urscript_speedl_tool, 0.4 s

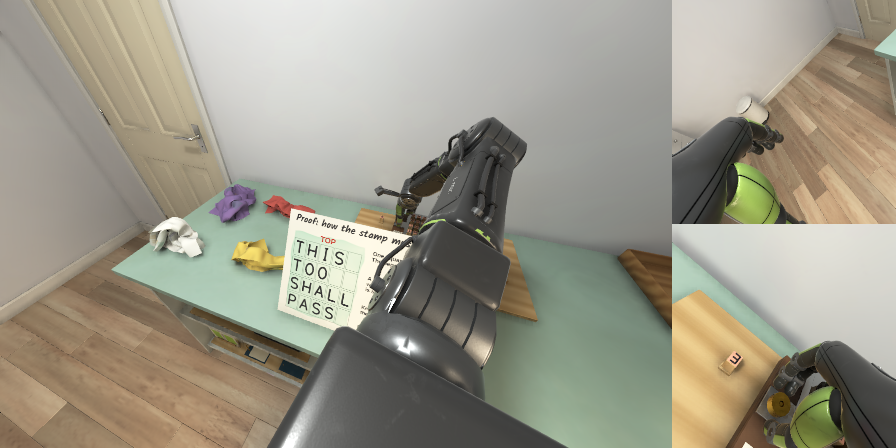R 250 561 685, 1 100 -2, 28 2 96, 33, tips 15 23 125, 24 71 126, 6 71 126, -10 40 65, -22 39 59. L -570 241 -69, 0 100 0, 87 0 -50, 96, tips 15 12 123, 21 -106 124, 4 -106 125, -13 -107 122, -28 -104 102. Base. Head -60 40. Camera 616, 0 65 76, 100 0 0

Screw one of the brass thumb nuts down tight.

speedl(in_tool([-0.001, 0.003, -0.002, -0.02, -0.02, -0.64]), a=5) # right
rq_move(168) # right
set_thumb([0.000, 0.000, 0.000]) # right
set_index([0.000, 0.000, 0.000]) # right
set_middle([0.000, 0.000, 0.000]) # right
set_ring([0.000, 0.000, 0.000]) # right
set_little([0.000, 0.000, 0.000]) # right
speedl(in_tool([0.001, -0.001, 0.000, 0.00, 0.00, 0.00]), a=5) # left
rq_move(0) # left
set_thumb([0.000, 0.000, 0.000]) # left
set_index([0.000, 0.000, 0.000]) # left
set_middle([0.000, 0.000, 0.000]) # left
set_ring([0.000, 0.000, 0.000]) # left
set_little([0.000, 0.000, 0.000]) # left
set_base([0.000, 0.000, 0.000])
set_head([0.00, 0.00])
